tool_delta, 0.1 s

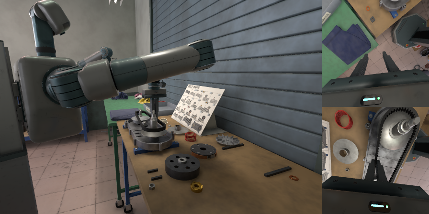R -38 259 902, 0 100 0, -91 0 -42, 8. L -388 123 1224, 0 100 0, -17 0 -99, 56. Base. Camera 1188, 0 21 98, 100 1 0

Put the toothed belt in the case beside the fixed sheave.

R500501506500500500492 L500500500 B500500500
